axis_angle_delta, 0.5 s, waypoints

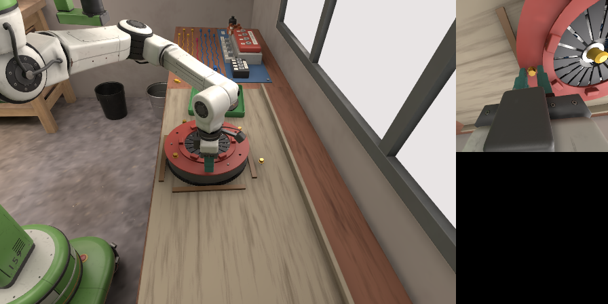R 711 118 113, 0 0 -100, -1 100 0, 23. Base. Camera 734 -451 696, 4 73 -68, 100 0 6

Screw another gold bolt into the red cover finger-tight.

position: 0.0 -0.1 0.0; rotation: 0.00 0.00 1.00 60.9
base: 0.0 0.0 0.0
